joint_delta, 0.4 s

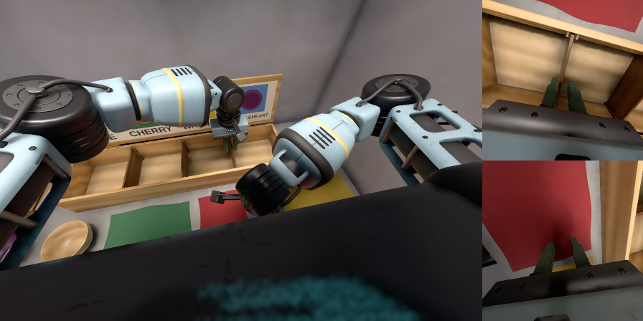R joints 103 23 -105 138 -116 87 27, 288 -73 92, 18 0 -98, 98 0 18, 33. L joints 112 -3 -109 66 101 -74 67, 516 -53 102, 0 0 -100, -1 100 0, 20. Torso joints 465. Base. Head -12 55. Camera 146 -15 552, 56 -11 -82, -20 -98 0

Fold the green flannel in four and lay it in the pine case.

R495499502490514492490500 L569616514716499492493504 T499 B500500500
